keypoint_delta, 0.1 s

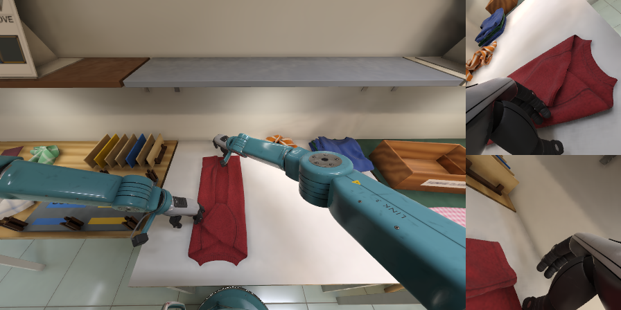R -57 519 537, -10 94 33, -59 -32 74, 42, tips 15 18 124, 21 75 126, 4 75 125. L -147 517 196, -14 99 -6, -91 -15 -39, 37, tips 15 -21 124, 21 -72 126, 4 -73 125. Base. Head 0 46. Camera 1338, 0 72 70, 100 0 0

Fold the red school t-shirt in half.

R501500501503501496497498503t500500500i500499500m500500500 L501500500495499499503500502t500500500i500500500m500500500 B500500500 E500499
